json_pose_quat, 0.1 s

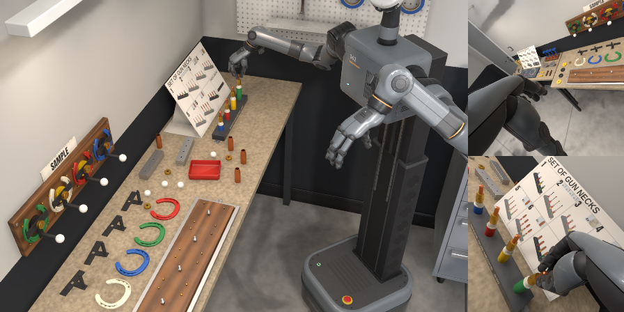R 246 -753 1025, -1 1 -100, 95 -30 -1, 5, tips 17 35 124, 24 57 125, 6 57 125, -13 40 66. L 471 382 1430, 0 0 -100, -100 0 0, 96, tips 17 13 122, 29 -106 123, 6 -107 125, -18 -107 121. Base. Camera 1218 1259 2318, -33 -71 -63, -90 44 -3
{"right": {"position": [0.246, -0.753, 1.025], "rotation": [0.006, -0.806, -0.592, 0.003], "gripper": 0.005, "thumb": [0.017, 0.035, 0.124], "index": [0.024, 0.057, 0.125], "middle": [0.006, 0.057, 0.125], "ring": [-0.013, 0.040, 0.066]}, "left": {"position": [0.471, 0.382, 1.430], "rotation": [0.000, 0.707, -0.707, 0.001], "gripper": 0.096, "thumb": [0.017, 0.013, 0.122], "index": [0.029, -0.106, 0.123], "middle": [0.006, -0.107, 0.125], "ring": [-0.018, -0.107, 0.121]}, "base": [0.000, 0.000, 0.000]}

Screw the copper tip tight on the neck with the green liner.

{"right": {"position": [0.246, -0.754, 1.026], "rotation": [0.003, -0.666, -0.746, 0.000], "gripper": 0.003, "thumb": [0.016, 0.034, 0.124], "index": [0.024, 0.056, 0.124], "middle": [0.006, 0.052, 0.125]}, "left": {"position": [0.472, 0.381, 1.430], "rotation": [0.000, 0.707, -0.707, 0.000]}}
